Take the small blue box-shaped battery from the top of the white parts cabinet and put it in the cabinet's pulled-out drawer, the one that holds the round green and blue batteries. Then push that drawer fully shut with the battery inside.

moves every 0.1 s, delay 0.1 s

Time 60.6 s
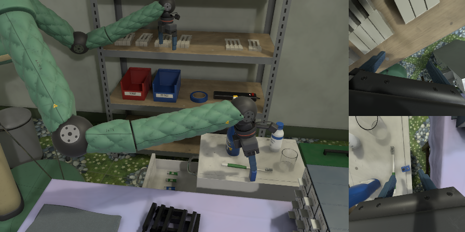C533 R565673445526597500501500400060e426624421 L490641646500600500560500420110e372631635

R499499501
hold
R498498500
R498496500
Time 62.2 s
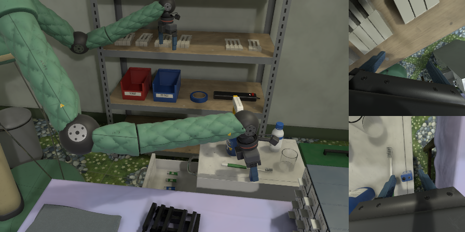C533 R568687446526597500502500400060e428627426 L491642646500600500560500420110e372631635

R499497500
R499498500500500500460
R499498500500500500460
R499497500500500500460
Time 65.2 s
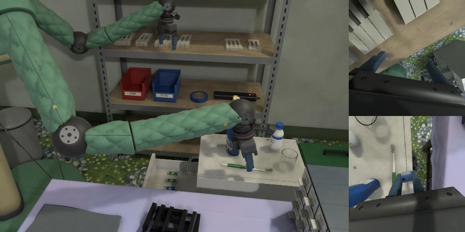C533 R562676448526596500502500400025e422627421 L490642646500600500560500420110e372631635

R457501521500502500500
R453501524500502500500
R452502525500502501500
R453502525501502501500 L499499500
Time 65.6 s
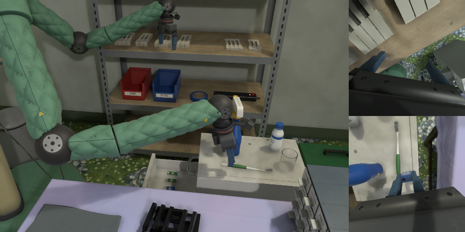C533 R544677457527596499499499400025e408633418 L490641646500600500560500420110e372631635

R451503525501502500500
R451502525500502500500
R451502525500502500500
R451502525500503501500
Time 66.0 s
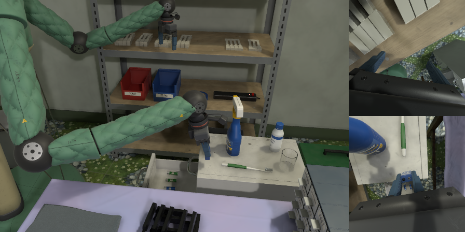C533 R524678468527596499496500400025e392639418 L490642646500600500560500420110e372631635

R452505525500503501500
R453508525500502500500
R454514524500502500500
R457521522500502500500
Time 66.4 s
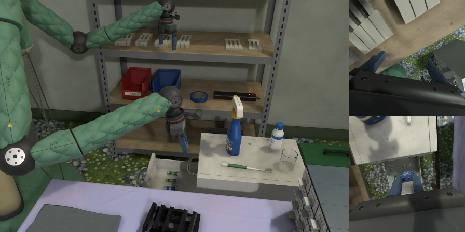C533 R504682478526596498492500400025e377644421 L490642646500600500560500420110e373631635

R462529520500503500500
R467537517
R475542514500502500500
R480547510500502500500
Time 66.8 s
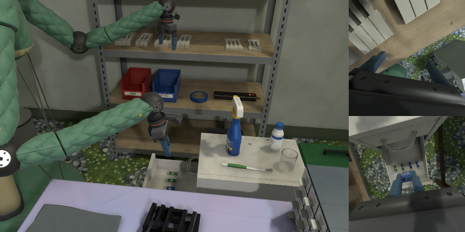C533 R491693485526596497489500401025e367647424 L490642646500600500560500420110e373631635

R487548507
R490550504500501500500
R494547502
R495546501
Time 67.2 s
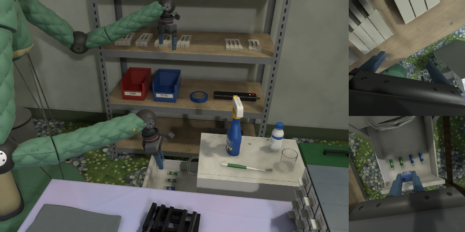C533 R485717489525597496487500401025e360652432 L490642646500600500560500420110e373630635

R496540501
R497531501
R499521500e505503506
R499516500e506502504
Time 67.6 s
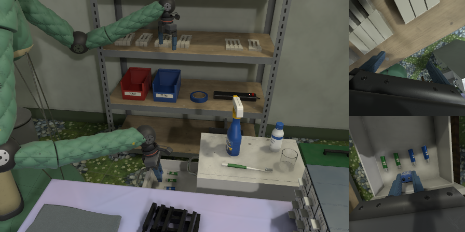C533 R484732489526597496487500401025e359653435 L490642646500600500560500420110e373631635

R499509500500500500521
hold
R499499500
hold
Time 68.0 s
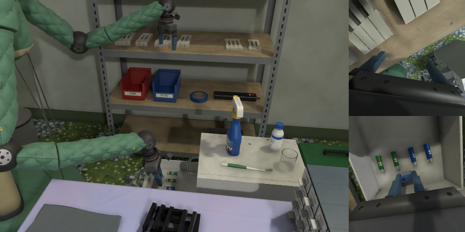C533 R484737489526597496487500401046e360654436 L490642646500600500560500420110e373630635

hold
hold
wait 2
R500489500500500499500
R500478500500500498500
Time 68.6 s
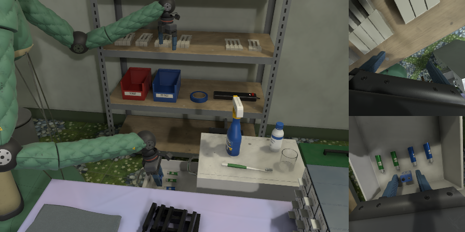C533 R484736489526597496487500401046e360654436 L490642646500600500560500420110e373630635

R499463500500500497500
R496454500500500497500
R483456501499500495500
R467466503499500493500
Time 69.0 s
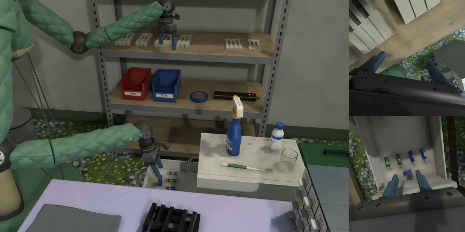C533 R481720489531595496487500401046e354651431 L490642646500600500560500420110e373630635

R454482505499500493500
R448496506499500493500
R445508506499500492500
R450517505499500491500e446490507
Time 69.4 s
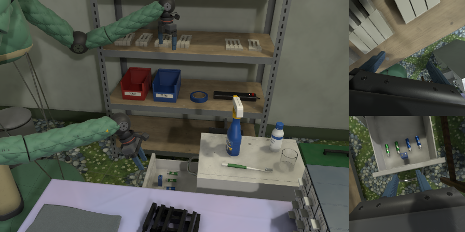C533 R460717492541591495487500401046e331647431 L490641646500600500560500420110e373630635

R462530504499500490500e457494514
R475542503498500490500e468501522
R494546500498500490500e485508525
R509540499499500492500
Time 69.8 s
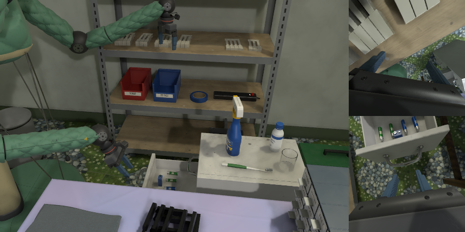C533 R450733493553584492486500401046e317646438 L490642646500600500560500420110e373630635

R520525497500500495500
R525510497
R529501496
R531499496
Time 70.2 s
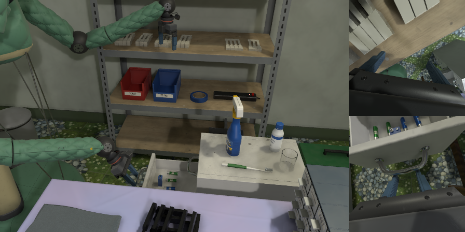C533 R460740491557582492486500401046e324650442 L490642646500600500560500420110e373630635

R536497495
R540497494
R543497494e541507497
R543496494e542506497
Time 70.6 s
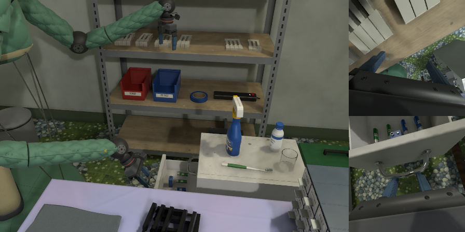C533 R474740489557582492487500401046e334653441 L490642646500600500560500420110e373630635

R541496494e540506499
R542496494e540505501
R541496495e539504502
R541495495e539503503
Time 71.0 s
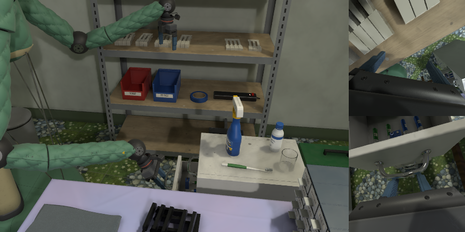C533 R494741487556582492487500401046e354655440 L490642646500600500560500420110e373630635

R540496495e538502503
R538495495e537501504
R530495496e529501504
R522495497e522501504
